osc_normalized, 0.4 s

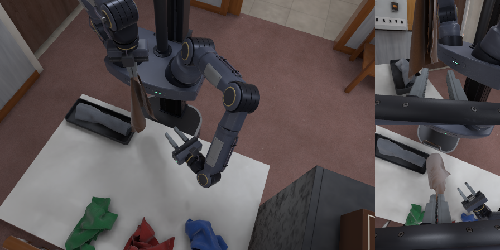R 344 75 1266, 0 1 -100, -43 90 1, 2. L 372 218 999, -51 -86 -4, -86 51 0, 32. Base. Camera 799 403 1940, -45 -13 -88, -36 93 5

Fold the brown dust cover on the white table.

[-0.009, -0.001, 0.003, 0.000, 0.000, 0.142, 1.00, -0.005, -0.034, -0.011, -0.001, 0.001, -0.024, 0.41, 0.000, 0.000, 0.000]
